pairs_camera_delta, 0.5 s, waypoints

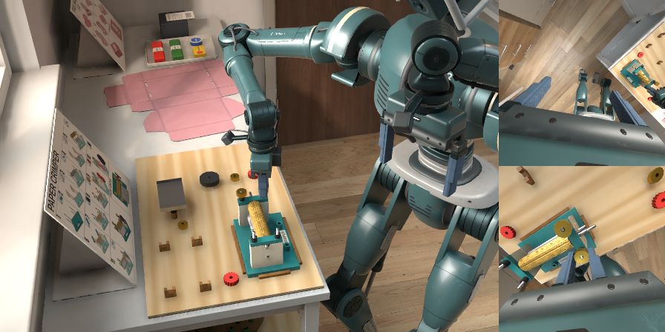R 35 55 1528, 4 81 58, 10 -58 81, 24. L 262 7 978, 4 81 58, -66 -42 63, 110. Base. Camera 1065, -4 -81 -58

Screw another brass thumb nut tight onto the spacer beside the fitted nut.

R: position x=+1 y=+0 z=+0 rotation rx=+0.0 ry=+1.0 rz=+0.7 grip=+12 | L: position x=+0 y=+0 z=+0 | base forward=-1 left=+0 turn_left=+0.0
